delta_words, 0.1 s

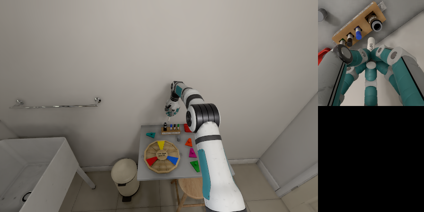R 88 664 754, -13 99 7, -4 -7 100, 11, tips 0 -13 146, 12 -4 147, 8 11 147, -8 11 147, -12 -4 148. Base. Camera 1651, 0 61 79, 100 0 0

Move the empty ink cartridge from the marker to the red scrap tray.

R right 38 down 8 away 5 tipaway 4 tipleft 8 close 11t500502499i493503497m496495497r503495498l507503496 B500500500
